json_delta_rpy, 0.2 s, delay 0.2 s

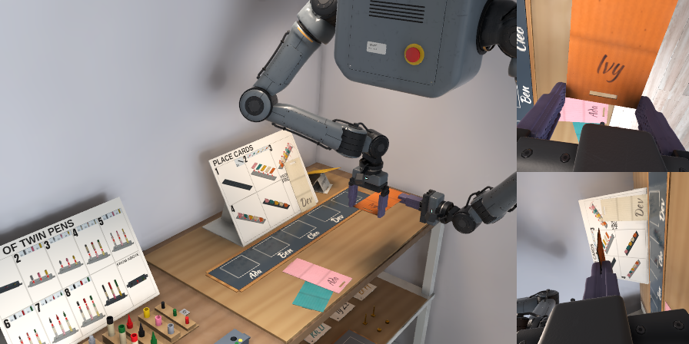R 242 73 183, 0 100 -1, 0 -1 -100, 0. L 93 118 194, 0 0 -100, -1 -100 0, 90. Base. Camera -1274 -601 1004, 70 58 -42, 65 -76 1

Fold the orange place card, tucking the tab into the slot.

{"left": {"grip": 1.00}}
